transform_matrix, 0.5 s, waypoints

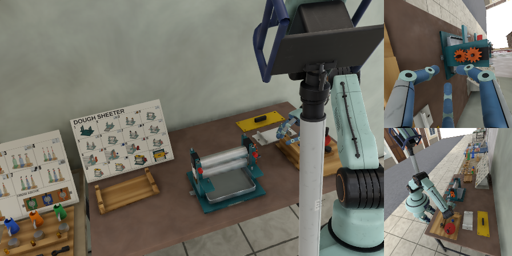R 433 -46 141, -24 81 -53, 60 55 58, 39, tips 0 -28 147, 24 14 146, -24 14 146. Base. Camera -491 597 978, 80 -21 -57, -31 -95 -10
matrix: -0.765 0.600 -0.237 0.433 0.180 0.551 0.815 -0.046 0.619 0.580 -0.529 0.141; gripper: 0.039; thumb: 0.000 -0.028 0.147; index: 0.024 0.014 0.146; middle: -0.024 0.014 0.146
base: 0.000 0.000 0.000

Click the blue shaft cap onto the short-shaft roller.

matrix: -0.893 0.366 -0.262 0.449 0.159 0.801 0.578 -0.088 0.421 0.474 -0.773 0.133; gripper: 0.042; thumb: 0.000 -0.029 0.147; index: 0.025 0.014 0.147; middle: -0.025 0.014 0.147
